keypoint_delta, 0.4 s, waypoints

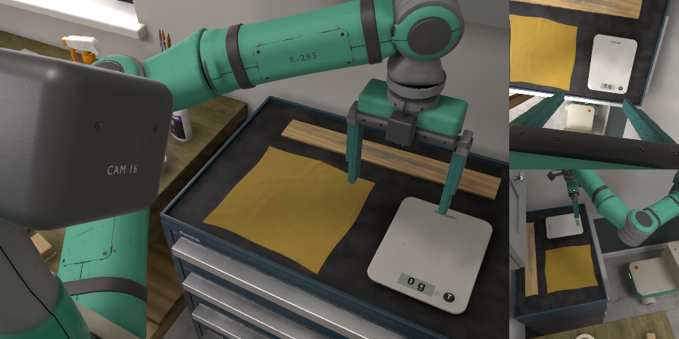R 171 563 535, 0 100 0, 86 0 -51, 128. Camera 1744, -5 69 72, 100 8 0

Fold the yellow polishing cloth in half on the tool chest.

R440540510539500477461500523
